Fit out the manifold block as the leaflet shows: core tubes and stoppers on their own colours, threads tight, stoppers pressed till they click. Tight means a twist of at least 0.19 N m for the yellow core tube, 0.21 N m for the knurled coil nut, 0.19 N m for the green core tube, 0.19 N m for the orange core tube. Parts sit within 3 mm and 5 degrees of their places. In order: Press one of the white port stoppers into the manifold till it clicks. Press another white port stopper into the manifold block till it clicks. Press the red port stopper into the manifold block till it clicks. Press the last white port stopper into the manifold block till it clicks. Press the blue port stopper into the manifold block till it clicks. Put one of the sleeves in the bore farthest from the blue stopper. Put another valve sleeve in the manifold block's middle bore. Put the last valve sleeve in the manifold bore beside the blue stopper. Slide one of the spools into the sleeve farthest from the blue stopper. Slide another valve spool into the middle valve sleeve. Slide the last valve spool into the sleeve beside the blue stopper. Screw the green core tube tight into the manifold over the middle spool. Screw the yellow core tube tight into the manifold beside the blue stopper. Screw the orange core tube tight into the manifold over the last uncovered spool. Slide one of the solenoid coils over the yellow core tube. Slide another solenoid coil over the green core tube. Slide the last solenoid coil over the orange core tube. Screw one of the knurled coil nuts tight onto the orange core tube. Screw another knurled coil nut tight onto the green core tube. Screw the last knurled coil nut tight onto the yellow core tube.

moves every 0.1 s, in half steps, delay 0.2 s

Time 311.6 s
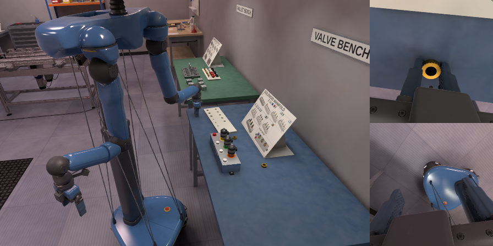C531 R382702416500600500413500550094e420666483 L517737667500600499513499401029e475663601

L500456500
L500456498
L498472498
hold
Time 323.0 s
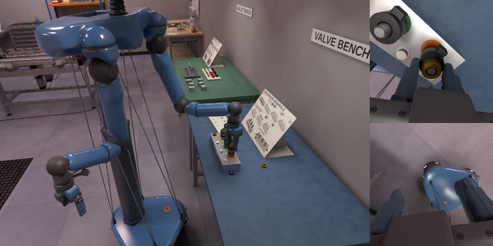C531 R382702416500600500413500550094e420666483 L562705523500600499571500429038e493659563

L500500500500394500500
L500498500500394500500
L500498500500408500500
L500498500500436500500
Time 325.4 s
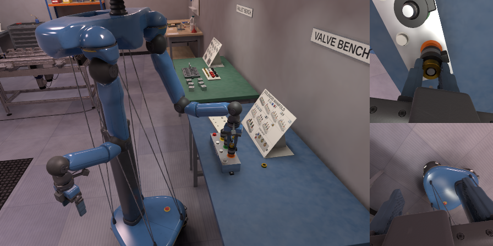C531 R382702416500600500413500550094e421666483 L562705524500600500590500456027e493659563

L498498500500604500500
L498498500500602500500
L498498502500602500500
L498498502500602500500
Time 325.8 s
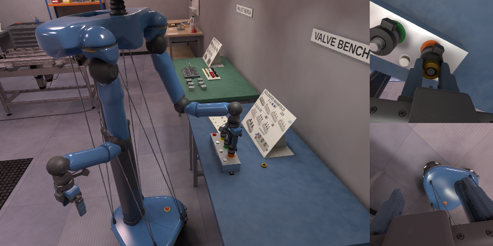C531 R382702416500600500413500550094e421666483 L562705523500600500532500405027e494659563

L498498502500602500500
L498498502500602500500
L498498502500602500500
L498498502500604500500
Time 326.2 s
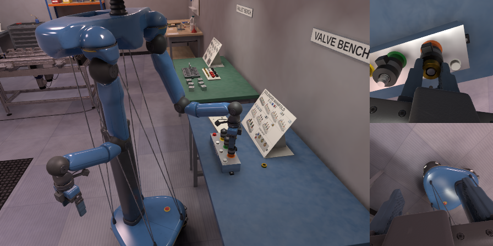C531 R382702416500600500413500550094e421666483 L562705523500600500456500410027e494659562

L498498502500604500500
L498498502500602500500
L498498502500602500500
L498498502500602500500
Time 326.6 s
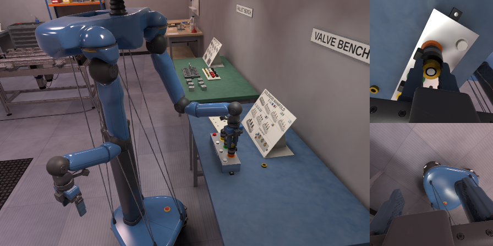C531 R382702416500600500413500550094e420666483 L562705523500600500409500459027e494659562

L500498502500602500500
L500498502500602500500
L500498502500602500500
L500498502500602500500
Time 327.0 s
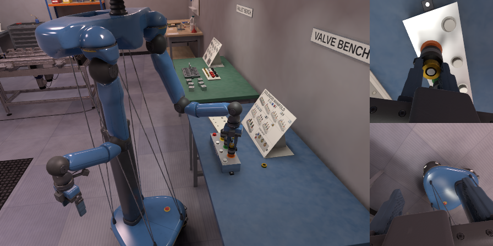C531 R382702416500600500413500550094e421666483 L562705523500600500410500544027e494659562

L500498502500602500500
L500498502500604500500
L500498502500604500500
L500498502500602500500
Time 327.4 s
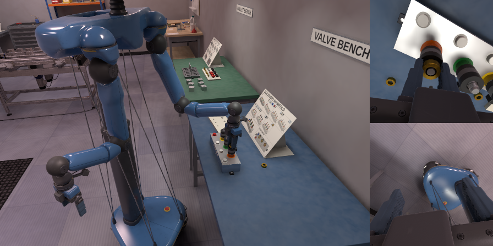C531 R382702416500600500413500550094e420666483 L562705523500600500467500595027e493659562

L500498502500578500500
L500498502500538500500
hold
hold
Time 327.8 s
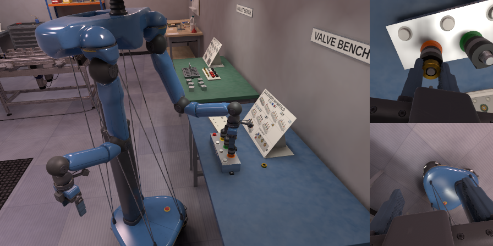C531 R382702416500600500413500550094e420666483 L562705523500600500531500595027e493659563

L500498500500500500515
L500498500500500500511
hold
hold
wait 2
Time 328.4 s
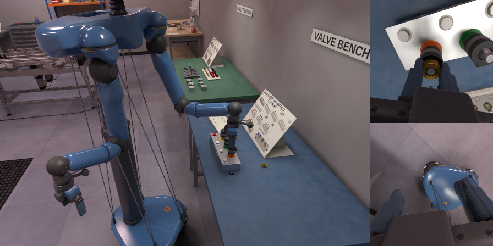C531 R382702416500600500413500550094e420666483 L562705523500600500532500595029e493659563

L500498502500492500500
L500498502500454500500
L500500500500414500500
L500500500500396500500
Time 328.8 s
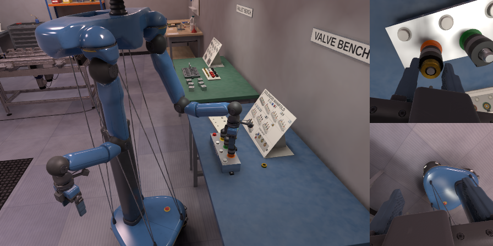C531 R382702416500600500413500550094e421666483 L562705524500600500530500595038e493659563

L500500500500392500500
L500500500500392500500
L498500500500392500500
L498500500500394500500
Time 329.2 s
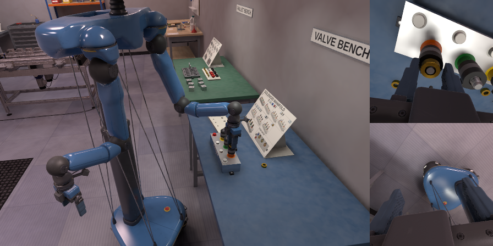C531 R382702416500600500413500550094e420666483 L562705524500600500459500591038e494659563

L500500500500394500500
L500498500500392500500
L500498500500392500500
L500500500500394500500
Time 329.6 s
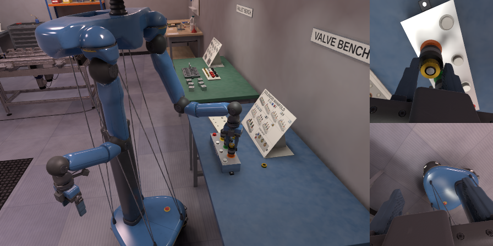C531 R382702416500600500413500550094e420666483 L562705524500600500405500532038e493659563

L500500500500394500500
L500500500500392502500
L500500500500392502500
L500500500500392500500
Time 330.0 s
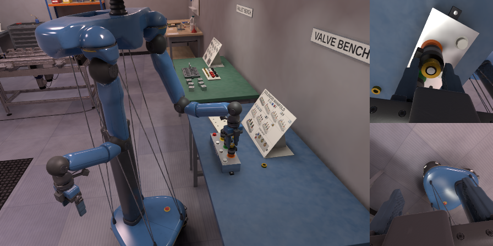C531 R382702416500600500413500550094e421666483 L562705524500600500412500452038e494659562

L500498500500392500500
L498498500500394500500
L500500500500394500500
L500500500500392500500
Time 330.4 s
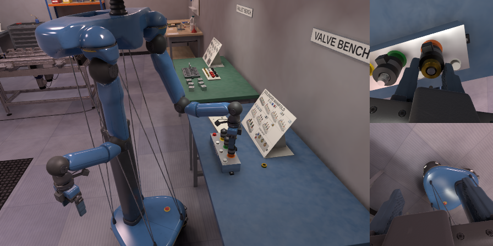C531 R382702416500600500413500550094e420666483 L562705523499600500476500403038e494658562

L500500500500392500500
L500500502500394500500
L500500502500394500500
L500498500500392500500
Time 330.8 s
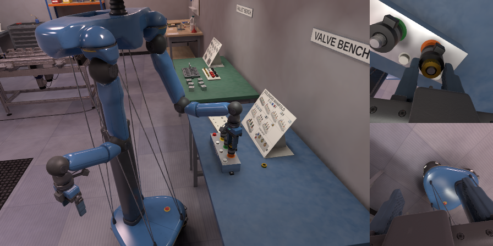C531 R382702416500600500413500550094e420666483 L562705523500600500555500416038e494659562

L500500500500392500500
L500500500500392498500
L500500500500398500500
L500500500500422500500
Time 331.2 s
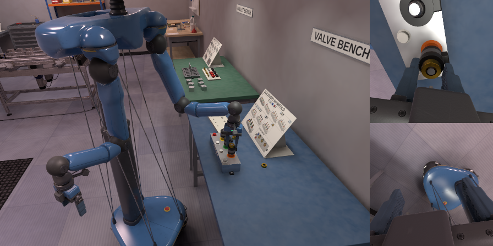C531 R382702416500600500413500550094e420666483 L562705524500600500596500473038e494659563

L500500500500450500500
L498500500500476500500
hold
hold
